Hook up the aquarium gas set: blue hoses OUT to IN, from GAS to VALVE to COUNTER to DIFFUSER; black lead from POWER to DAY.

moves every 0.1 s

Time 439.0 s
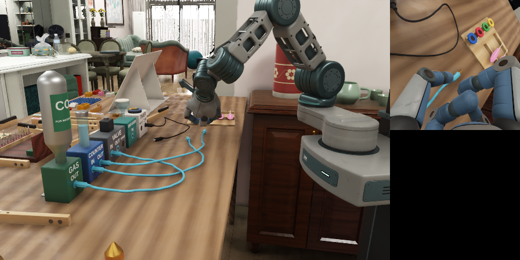C518 R507581542496571570600499507019t500483658i521500625m500520658r523500599e557489499

R503499505500501500500 B500500508
R503499506500501500500 B500500509
R503500507500502500500 B500500510
R504500507500502500500 B500500510
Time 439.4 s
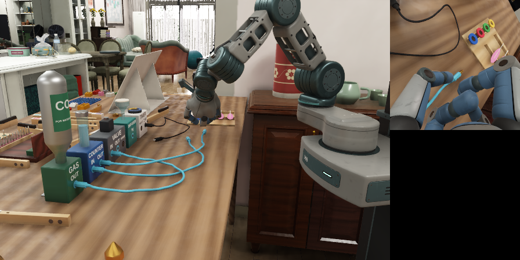C518 R506580541495571570600499508019t500483658i521500625m500520658r523500599e556488498

R504500508500502500500 B500500511
R505500509500502500500 B500500512
R505500509500502500500 B500500514
R505500510500503500500 B500500514
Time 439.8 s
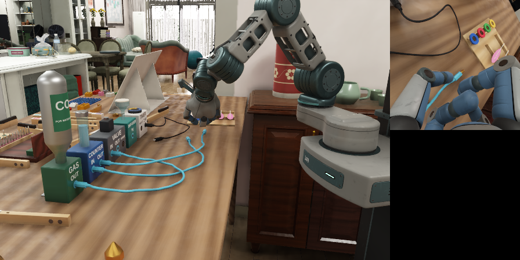C518 R506580541495571570600499508019t500483658i521500625m500520658r523500599e556488498

R506500511500503500500 B500500515
R506500512500503500500 B500500516
R507500512500503500500 B500500517
R507500513500503500500 B500500517
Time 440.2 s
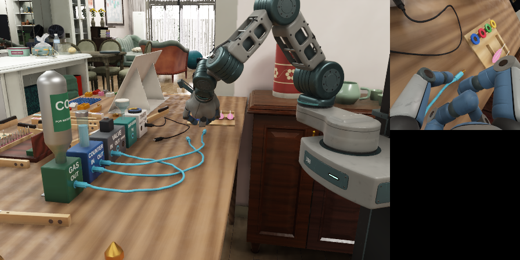C518 R505581540494571570600499509019t500483658i521500625m500520658r523500599e556488497

R508500514500503500500 B500500518
R508499514500504500500 B500500519
R508499514500504500500 B500500519
R508500515500504500500 B500500519
